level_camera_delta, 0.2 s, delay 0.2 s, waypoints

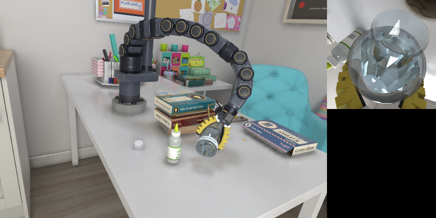R 171 308 608, -53 80 -29, 85 48 -23, 58. Camera 385, 3 35 94, 100 -9 0

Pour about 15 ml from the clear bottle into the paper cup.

R501496500494500502474
